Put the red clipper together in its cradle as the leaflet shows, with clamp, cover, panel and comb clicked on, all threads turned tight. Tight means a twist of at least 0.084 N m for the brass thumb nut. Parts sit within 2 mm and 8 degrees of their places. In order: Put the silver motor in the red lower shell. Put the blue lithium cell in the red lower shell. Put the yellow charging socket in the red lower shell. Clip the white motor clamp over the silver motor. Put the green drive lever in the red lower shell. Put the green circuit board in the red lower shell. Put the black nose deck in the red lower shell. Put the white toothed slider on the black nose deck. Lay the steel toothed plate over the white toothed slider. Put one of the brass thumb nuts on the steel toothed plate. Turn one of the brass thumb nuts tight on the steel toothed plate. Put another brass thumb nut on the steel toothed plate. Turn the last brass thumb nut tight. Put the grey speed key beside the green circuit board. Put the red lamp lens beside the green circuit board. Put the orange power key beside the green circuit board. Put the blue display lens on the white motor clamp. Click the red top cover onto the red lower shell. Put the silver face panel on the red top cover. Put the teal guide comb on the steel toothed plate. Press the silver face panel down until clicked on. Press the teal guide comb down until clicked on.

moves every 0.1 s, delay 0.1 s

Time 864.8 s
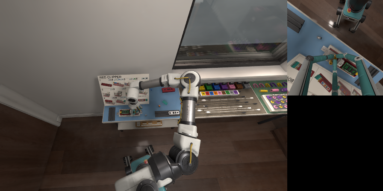C559 R477735350499600501401499489008t500490699i509505699m491504699e559626348 E478560

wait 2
Rt500505499i493496498m506496498
Rt500501500i499500500m500500501
Rt500499500i501500500m499500500
Rt500498500i501501500m498500500
Rm499500499
R499499498
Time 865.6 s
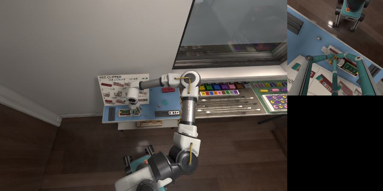C559 R477736350499600501401499489012t500488699i511506700m489505699e559626348 E478560

R499497498501488500500
R499495498501467500500
R500494499500449500500
R500494499500439500500e507509501
R500495499500435500500e505509501
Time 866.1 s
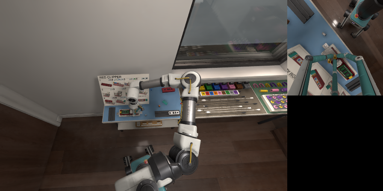C559 R477735350498600500417499444013t500487699i511506700m489505699e560628348 E478560

R499497499500434500500i501500500m499501500e504507501
R499499499500434500500t500499500i501501500m499502500
R499499500500434500500
R499498499500434500500
R500499498501434500500e503508502
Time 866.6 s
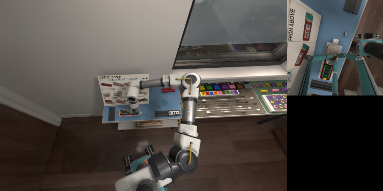C559 R477734349499600499501499400015t500486699i512507700m488507699e561631349 E478560

R499499498500434501500
R500499499500434500500
R500500499500434500500e501506501
R499499499500434500500
R499499498500434500500
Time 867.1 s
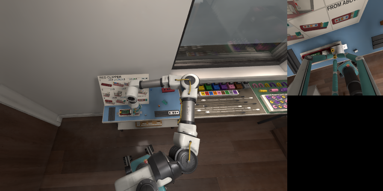C559 R477735350500600498584499445015t500486699i512507700m488507699e561635350 E478560

R499499498500434500500
R499499499500434501500e501506501
R499499499500434501500
R500499499500434500500
R500497499500434500500e502504500
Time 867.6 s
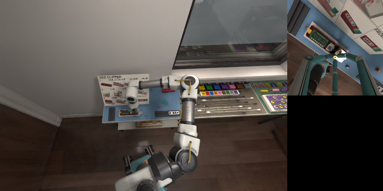C559 R477734349501600499595499530015t500486699i512507700m488507699e561635349 E478560

R500498498500434500500
R499499498500434501500e503501499
R499501498500434500500
R499499499500434500500
R500500498500434500500
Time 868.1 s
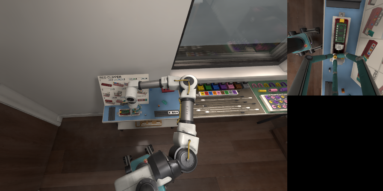C559 R476736351501600500528499596015t500486699i512507700m488507699e561639352 E478560

R500499499500434500500
R500499499500434500500e506505500
R500500499500434500500
R500501499500434500500e505504500
R500502499500434500500
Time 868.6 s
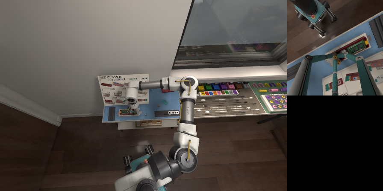C559 R477735350500600501429499570015t500486699i512507700m488507699e563640351 E478560

R500503498500446500500t500504501i495497500m503498501
R499502499500467500500m503499501
Rt500505500m503499501
R499500499500496500500t500502499i497498499m502501500
Rt500507497i492495496m507499497
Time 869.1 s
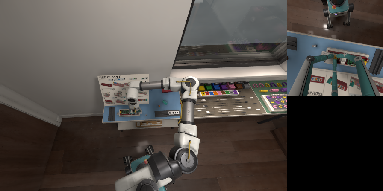C559 R477735350500600501404499529010t500489700i510506701m490504699e563641351 E478560

Rt500510496i486492494m512496495
Rt500512495i485491493m514494494
Rt500511496
R499500499
Rm514493495
hold
R499500499
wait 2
R499500499500521500500e502497499
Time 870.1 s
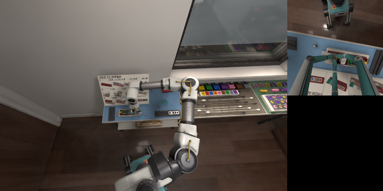C559 R477736350499600501404499529008t500490699i509505699m491504699e563641351 E478560

R499500499500543500500
R499500499500559500500i485493494
R499501499500565500500
R499500499500566500500i484495494e498497500
R500500499500566499500
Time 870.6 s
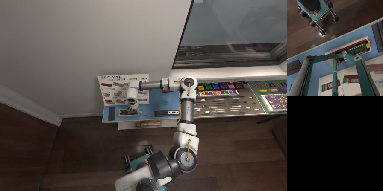C559 R476737351500600501452499588007t500491699i509504699m491505699e562641352 E478560

R500500499500566499500m513491494
R500500500500566500500
R500500500501566500500e501499500
R500500500500566500500
R500500499500566499500e499496500
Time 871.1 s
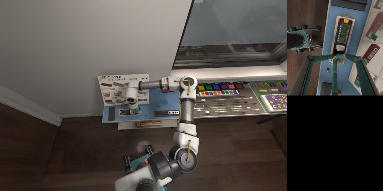C559 R477736350501600500538499593007t500490699i509505699m491504699e561640351 E478560

R500500499500566499500
R501500499500566499500
R501500499500566500500i484495495
R501500499500566500500e502498499
R501500499500566500500
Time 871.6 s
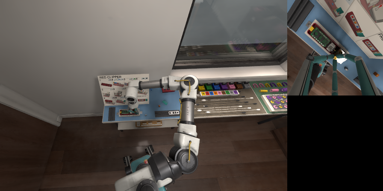C559 R477736350501600498599499511008t500491699i508505699m490504699e561637350 E478560

R501500498500566499500
R501500498500566499500e502495498
R500500498500566500500
R500500498500566500500
R500501498500566500500e502496499
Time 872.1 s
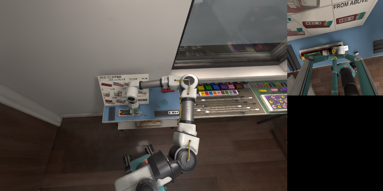C559 R476738351499600498572499430008t500491699i508506700m490504699e561637351 E478560

R500500499500566499500t500508498i487494495m514494495
R500500498500566499500t500509497i487491494m516495494
R500499498500566500500i488489494
R499500498500566500500i488488494e500493498
R499500498500566500500m516497495
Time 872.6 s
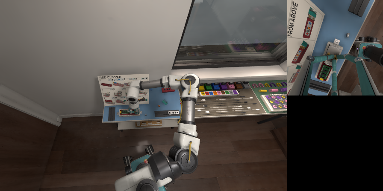C559 R477737350498600499472499404007t500491699i507507699m490502698e561633350 E478560

R499500499500566500500
R499500499500566500500
R499500499500566500500
R499500499500562499500e495491499
R499500499500544499500
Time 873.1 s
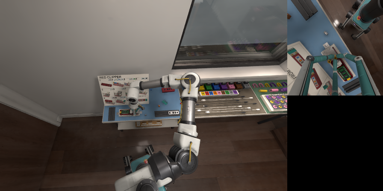C559 R477736350498600501408499460008t500491699i510505700m492505698e560631350 E478560

R499499499500524500500i483495494m513492495
hold
Ri481497494m511490495
hold
hold
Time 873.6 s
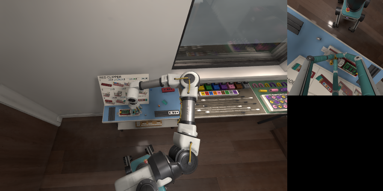C559 R477737350499600501401499489008t500491699i510504700m492506698e559629349 E478560

Rt500505498i491498497m507495497
Rt500501500i501499500m501501500
Rt500499500i502499500m500501500
Rt500498500i502500500m499502500
Rt500498500i502501500
Rm499501500
hold
Rt500499500i500501500
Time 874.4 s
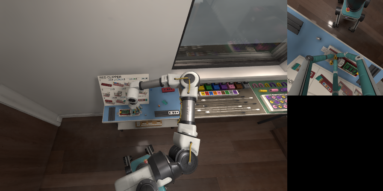C559 R477737350499600501401499489014t500488699i513506700m490507699e559629349 E478560

R499498499500488500500t500498500m499500500
R499496499500467500500
R500494499500448500500m498500500
R500494499501439500500
R500495499501435500500i499501499e504506500
R499497498501434500500
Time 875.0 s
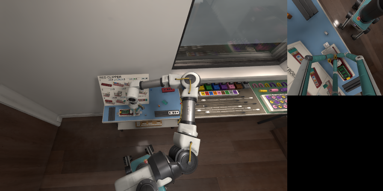C559 R477735350498600500418499443016t500486699i513506700m488507699e561631349 E478560

R499498499500434500500m500500501
R500499499500434500500
R500499499500434500500e503508501
R500499499500434500500
R499499499500434500500
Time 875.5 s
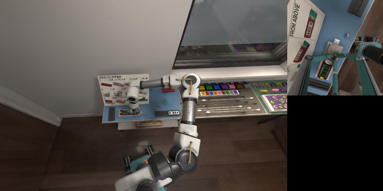C559 R477734350499600499511499401016t500486699i512507699m487507700e562634349 E478560

R499500499500434500500e502506501
R499499499500434500500
R499499498501434500500
R499499498500434500500
R499499498500434501500e502504500
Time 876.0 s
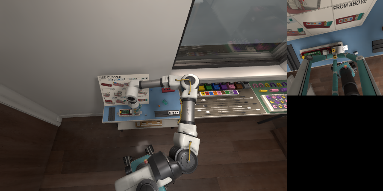C559 R477735350500600498584499445016t500486699i512507699m488507700e561636350 E478560

R500499499500435501500
R500499498500434500500
R500500498500434500500
R499499499500434500500
R499499499500434500500e502503501
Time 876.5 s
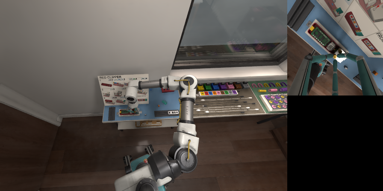C559 R477736351502600499592499539016t500486699i512507699m488507700e561639352 E478560

R500498498500434500500
R499498498500434500500
R499498499500434500500e504504500
R500498498500434501500
R500499499500434500500e506502499
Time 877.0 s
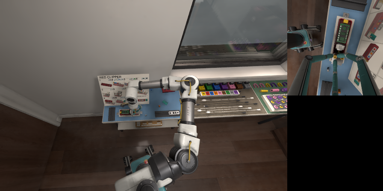C559 R477734349502600500519499598016t500486699i512507699m488507700e562638350 E478560

R500500499500435500500
R499500499500435500500
R499502498500434500500e503506500
R499503499500434500500
R500504499500445500500t500504500i497498500m505497499
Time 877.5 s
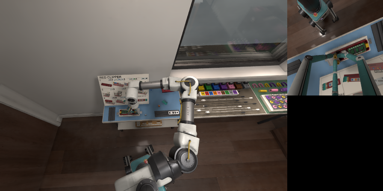C559 R477735350500600501429499571016t500486699i512507699m487507700e563641351 E478560

R499503499500466500500m506501500
R498502498t500504500i501500500
Rt500504500m499503501
Rt500503499i496497499m504501499
Rt500506498i490494497m509497497
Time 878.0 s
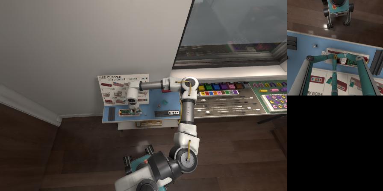C559 R477736350500600501404499529010t500490700i512507699m491503699e563642351 E478560

Rt500510496i485491495m515494495
Ri487493495m515494494
hold
R499500499
Rm514495495
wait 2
R499500498500521500500e502497499
R499500498500542500500
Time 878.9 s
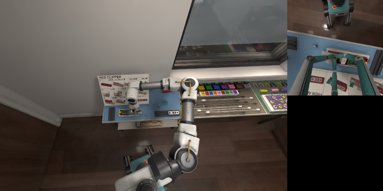C559 R477736350500600501405499530007t500491699i510505699m492502698e563642351 E478560

R499500498500558500500
R499500499500563500500
R498500499501564500500e500497500
R498500499501565500500
R498500499501565500500
